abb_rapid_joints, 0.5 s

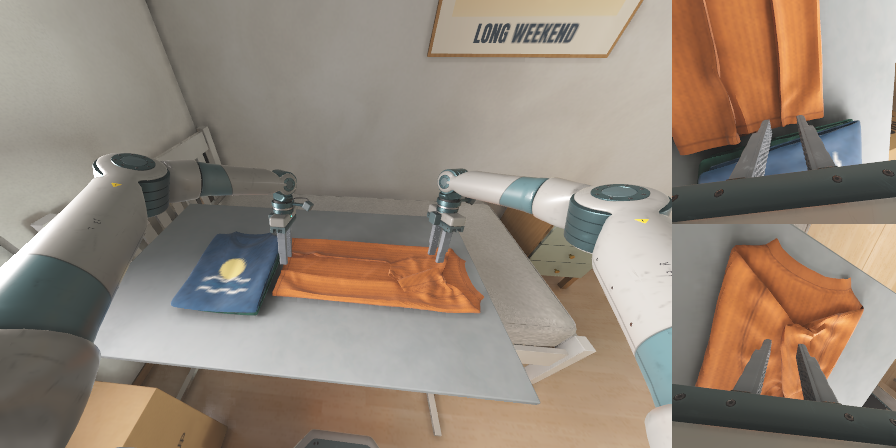R joints 90 28 -112 59 109 -86 -76, 689 -286 79, -28 0 -96, -93 -24 28, 39. L joints 93 28 -116 73 112 -81 -51, 637 228 75, -32 1 -95, -95 0 32, 39. Torso joints 669. Base. Camera 141 7 663, 76 7 -65, 9 -100 0
T_ROB_R: MoveAbsJ [89.9,28.2,-111.5,59.5,109.1,-85.8,-76.2], vmax, fine, tool0;
T_ROB_R: g_MoveTo 38.7;
T_ROB_L: MoveAbsJ [92.7,28.0,-116.0,73.3,112.1,-81.1,-51.0], vmax, fine, tool0;
T_ROB_L: g_MoveTo 39.2;
Set_torso [669.2];
Set_base [0.0,0.0,0.0];

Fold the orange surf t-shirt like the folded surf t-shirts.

T_ROB_R: MoveAbsJ [92.4,31.3,-113.0,67.8,107.2,-80.6,-67.0], vmax, fine, tool0;
T_ROB_L: MoveAbsJ [95.5,30.4,-117.8,80.1,109.9,-76.1,-47.3], vmax, fine, tool0;
Set_torso [667.2];
